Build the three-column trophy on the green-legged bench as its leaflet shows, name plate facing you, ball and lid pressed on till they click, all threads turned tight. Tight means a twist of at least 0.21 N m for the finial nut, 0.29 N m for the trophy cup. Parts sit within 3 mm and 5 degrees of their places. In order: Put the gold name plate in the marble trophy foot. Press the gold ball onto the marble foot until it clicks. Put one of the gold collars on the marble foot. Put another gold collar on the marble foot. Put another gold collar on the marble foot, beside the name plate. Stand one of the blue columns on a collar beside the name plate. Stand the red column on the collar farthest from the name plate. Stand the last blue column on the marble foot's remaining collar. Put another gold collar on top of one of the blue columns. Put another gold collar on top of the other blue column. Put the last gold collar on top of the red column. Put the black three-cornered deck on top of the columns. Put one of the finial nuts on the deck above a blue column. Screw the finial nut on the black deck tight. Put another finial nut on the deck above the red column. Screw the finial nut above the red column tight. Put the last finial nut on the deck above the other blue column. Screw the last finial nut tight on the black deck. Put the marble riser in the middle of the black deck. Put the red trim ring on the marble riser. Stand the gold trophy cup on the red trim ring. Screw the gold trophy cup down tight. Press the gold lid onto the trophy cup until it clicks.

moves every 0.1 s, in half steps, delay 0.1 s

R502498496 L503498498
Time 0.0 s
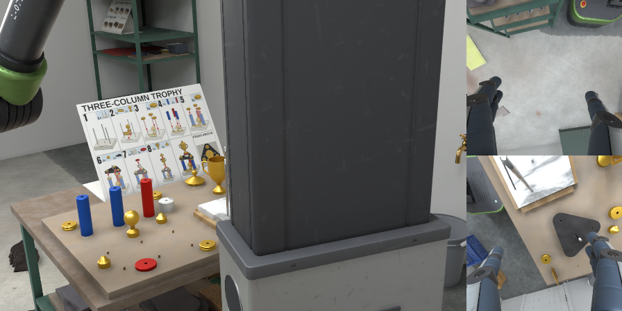C519 R533622597500600500469500595126t500425646i512574647m488574647e545536534 L339622487500600500531500405126t500575645i512426647m488426647e407550459

B501498501
B504491504
B509481509
B514472514
B519463518
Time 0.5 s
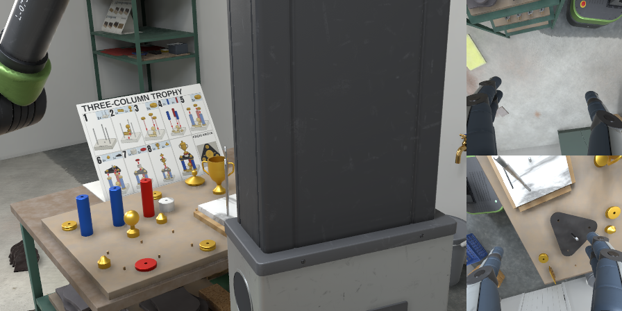C519 R533621600501600500467500595126t500425646i512574647m488574647e547536537 L342622487501600500532500405126t500575645i512426647m488426647e409550461

B522456522
B526449525
B528444528
B531440530
B532438532
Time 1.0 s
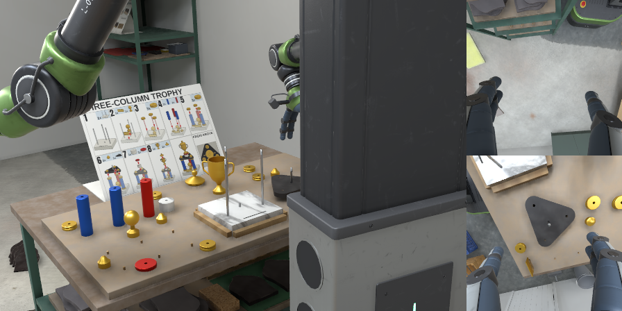C519 R539622622500600500460500591126t500425646i512574647m488574647e556535558 L357622493500600500540500409126t500575645i512426647m488426647e425550471

B533436532
B532436532
B532438531
B530441529
L500498497 B528446527
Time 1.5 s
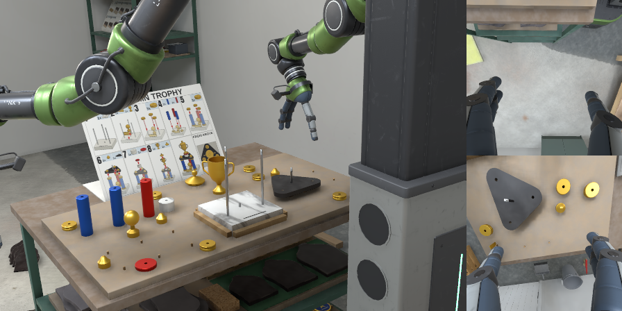C519 R541622650500600500449500586126t500425646i512574647m488574647e566536588 L376622501500600500551500414126t500575645i512426647m488426647e446550487

B524452524
B521459520
B516466516
B512475513
B507485508
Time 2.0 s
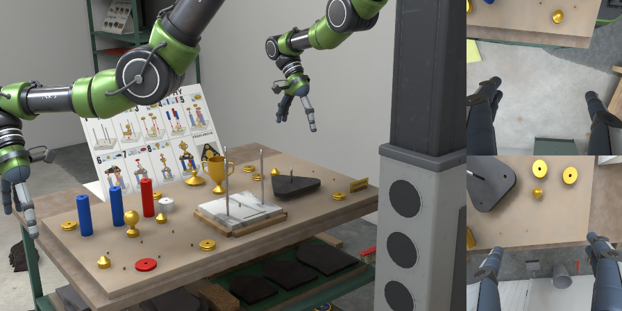C519 R542622669500600500443500582126t500425646i512574647m488574647e571536611 L388622509500600500557500418126t500575645i512426647m488426647e460550500

hold
hold
hold
hold
hold
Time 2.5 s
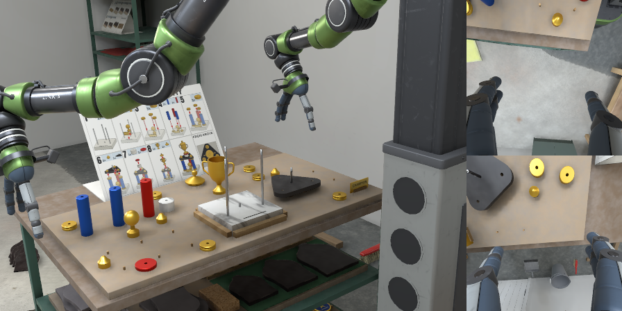C519 R541622670500600500442500582126t500425646i512574647m488574647e572536614 L389622508500600500558500418126t500575645i512426647m488426647e462550502

hold
hold
hold
hold
hold
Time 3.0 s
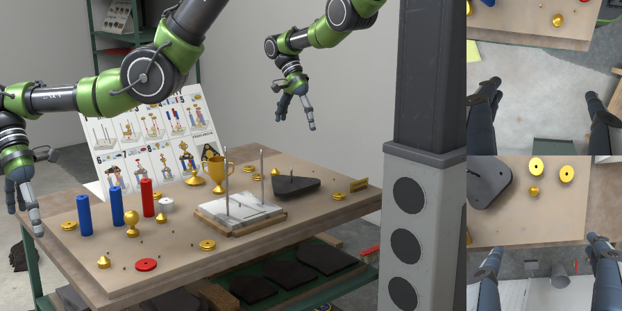C519 R542622671500600500442500582126t500425646i512574647m488574647e572536615 L389622509500600500558500418126t500575645i512426647m488426647e462550502

hold
hold
hold
R504500499501500502500t500501500i500499500m500499500 L506498501500502500500t500499500i500501500m500501500
R501514502506500505500t500509500i500491500m500491500 L516502506500508500500t500491500i500509500m500509500
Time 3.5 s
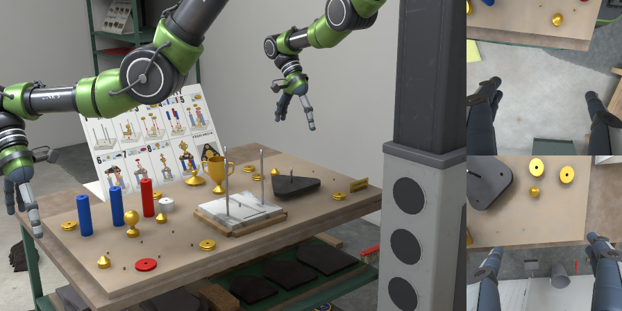C519 R541622671500600500442500582126t500425646i512574647m488574647e572536615 L389622509500600500558500418126t500575645i512426647m488426647e461550502

R499526508513498508500t500512500i500488500m500488500 L533508511501518502500t500488500i500512500m500512500
R499528516517490510500t500511500i500489500m500489500 L554512520501530502500t500489500i500511500m500511500
R501516522518480512500t500510499i500490499m500490499 L574516531501540502500t500489500i500511500m500511500
R507494527511468509500t500511500i500489500m500489500 L590516539501548502500t500489500i500511500m500511500
R511472529506458505500t500511500i500489500m500489500 L600516544501552502500t500489500i500511500m500511500
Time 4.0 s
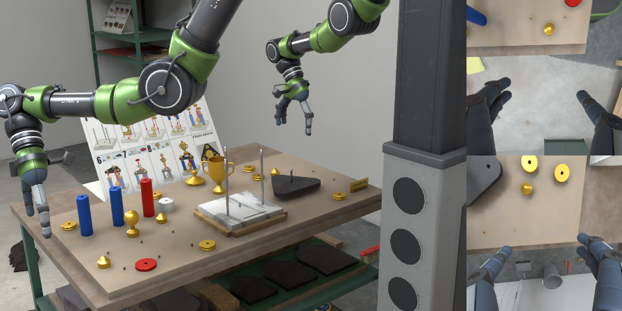C519 R541626674495600508438490578099t500441646i512557647m488557647e573539612 L397624512500600501544501410100t500559646i512442647m488442647e470555502

R513458532500452500500t500512500i500488500m500488500 L606514545501552502500t500489500i500511500m500511500
R515452531499448498500t500511500i500489500m500489500 L612514545501552502500t500489500i500511500m500511500
R515448531498448497500t500511500i500489500m500489500 L615512548501552502500t500489500i500511500m500511500
R515448528498448497500t500511500i500488500m500488500 L618510548500554500500t500489500i500511500m500511500
R515446528498448497500t500512500i500488500m500488500 L619506550500554500500t500489500i500512500m500512500
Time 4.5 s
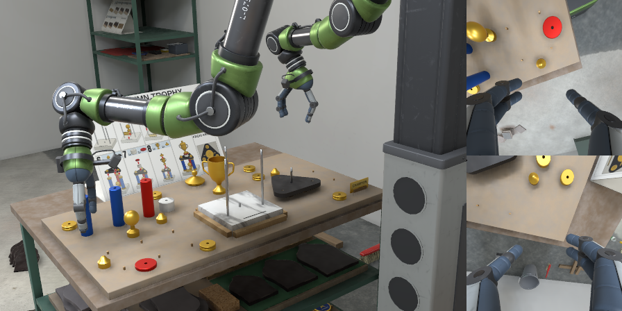C519 R543618680492599506416489554065t500458646i512541647m488541647e574539613 L417627521499600501510501400066t500542646i512459647m488459647e492565500

R515444528498448497500t500504499i500497499m500497499 L622504550500554500500t500488500i500512500m500512500
R517440527498450497500t500515497i500489498m500489498 L625504551500552500500t500488500i500512500m500512500
R518438524499450496500t500504499i500497499m500497499 L625504551500552500500t500487500i500513500m500513500
R518434522500450497500t500513497i500490498m500490498 L626504552502552499500t500496499i500503499m500503499
R518432519500448497500t500496501i500502501m500502501 L626504552502554499500t500486495i500511497m500511497
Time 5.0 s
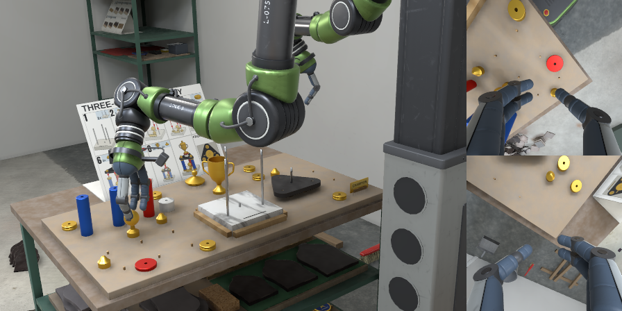C519 R546607686492600502403492522039t500472644i512529646m488529646e574538613 L441628531499600501474501403031t500524646i512476647m488476647e511569493

R518430519500448497500 L625504553502554499500t500497499i500503499m500503499
R520430518499448496500t500493502 L625504553500554497500t500488497i500510498m500510498
R519428516501448494500 L625504553500552497500t500502502i500500501m500500501
R519426516501448494500 L623504554500552497500t500495499i500504499m500504499
R519426516502448496500 L624504556502552499500t500487495i500511497m500511497
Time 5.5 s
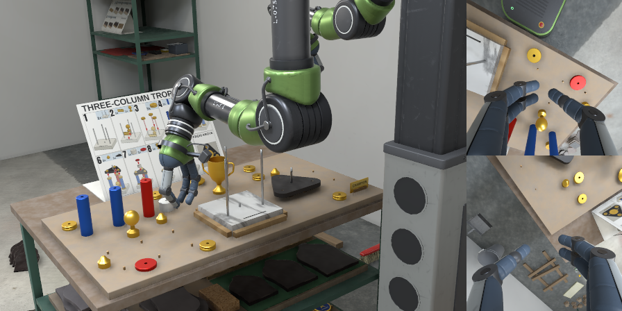C519 R549594690494600499401494487045t500469645i512530646m488530646e576541612 L466629542500600501442500419015t500516644i512483645m488483645e521569483

R519426516502448496500 L624504556502552499500t500503501i500498501m500498501
R519428516502448496500 L625504558502554499500
R519428516502448496500 L625504558499554498500
R519428516502448496500 L626506559499554498500i500497501m500497501
R518428514502448496500 L628506561500552497500t500502501
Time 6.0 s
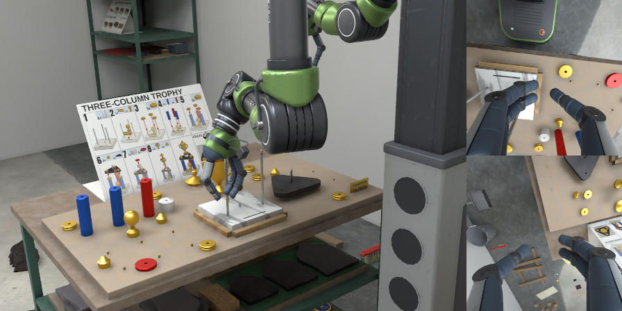C519 R553580693497600499411497454045t500469645i512530646m488530646e577542611 L490630553500600500417500445019t500518645i512482646m488482646e520569477

R518428514503450498500 L626506562500552497500
R518432514503452498500 L626504565500552497500
R517442513503460498500 L624504566502552499500
R513454508503468498500 L623502569502554499500
R508470504502480499500 L620502571502554499500
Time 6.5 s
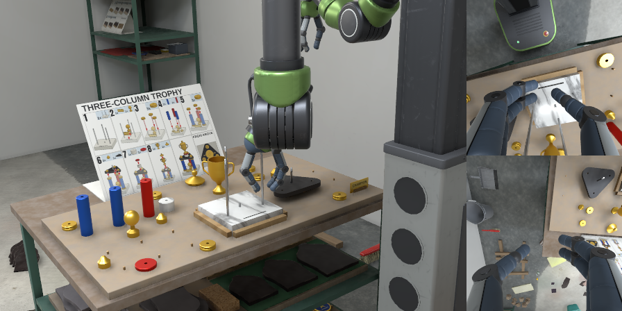C519 R556567696500600500430499428045t500469645i512530646m488530646e579543611 L514631565500600500403500477021t500520646i512482646m488482646e517569483

L615502575500554497500
L612504577499552498500
L609504579499552498500
L607504581500552500500
L606502582502554499500
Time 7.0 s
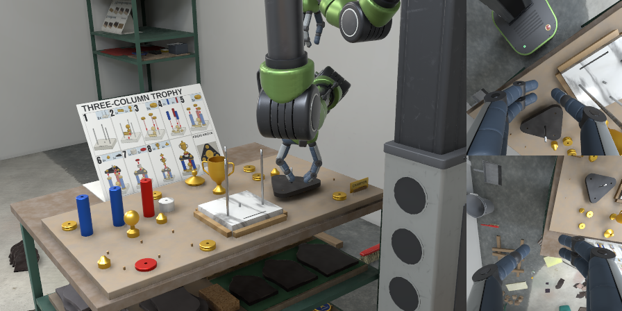C519 R557565697500600500435500424045t500469645i512530646m488530646e580542611 L536632580500600499401500513021t500520646i512482646m488482646e521569496

L604502583502554499500
L601502582500554497500
L598502585502552499500
L596502586502552499500
L595502587502552499500
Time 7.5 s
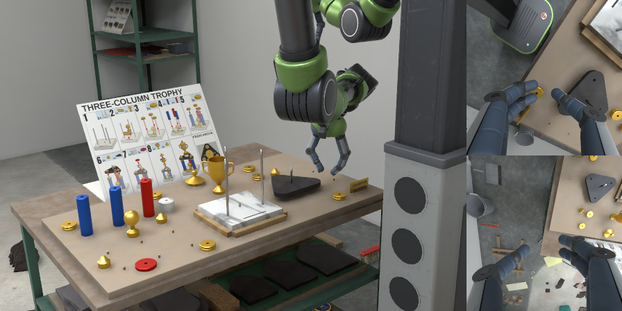C519 R557565697500600500435500424045t500469645i512530646m488530646e580543611 L556633596500600499412500547021t500520646i512482646m488482646e530566511

L595500587502554499500
L592500587502552499500
L587500583502550499500
L575500570502542499500
L559500554502534499500
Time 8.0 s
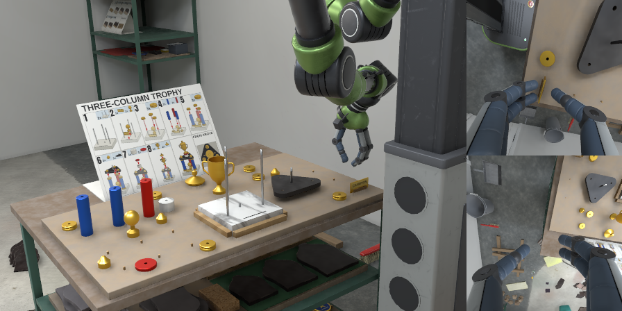C519 R557565697500600500435500424045t500469645i512530646m488530646e579543611 L574634613499600499433500574021t500520646i512482646m488482646e541557527

L535500532
L518498514502512499500
hold
L502498499
hold
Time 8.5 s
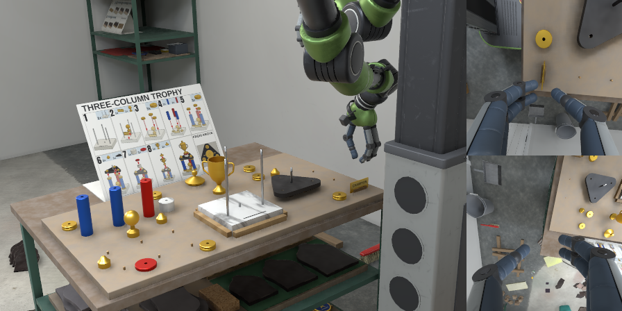C519 R557565697500600500435500424045t500469645i512530646m488530646e579543611 L580634619500600500443500582021t500520646i512482646m488482646e547552535

hold
hold
hold
hold
R498496494 L499496496
R497494492 L498496494
